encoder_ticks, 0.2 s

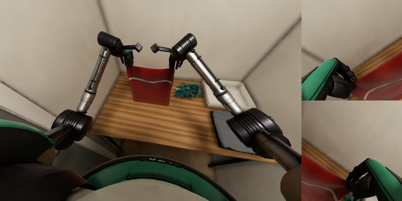R joints 51 14 -45 94 13 -86 45, 602 -29 375, 17 1 -99, 99 1 17, 0, tips 18 42 123, 22 57 126, 5 55 125, -13 48 122, -28 51 109. L joints 34 19 -15 102 14 -86 18, 601 208 369, 14 1 -99, -99 -2 -14, 0, tips 13 -43 122, 21 -56 126, 4 -55 125, -13 -49 121, -28 -51 109. Torso joints 456. Base. Head 9 52. Camera 104 12 709, 60 9 -79, 15 -99 0
2627,2210,1532,3122,2194,1068,2558,0,18,42,123,22,57,126,5,55,125,-13,48,122,-28,51,109,2435,2268,1881,3214,2210,1072,2255,0,13,-43,122,21,-56,126,4,-55,125,-13,-49,121,-28,-51,109,456,0,0,2048,2146,2634

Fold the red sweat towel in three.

2652,2213,1526,3119,2209,1060,2563,0,21,77,103,19,34,115,5,43,120,-13,49,122,-28,51,109,2453,2268,1883,3214,2215,1065,2248,0,20,-77,102,19,-33,114,5,-44,119,-13,-49,121,-28,-51,109,456,0,0,2048,2146,2633
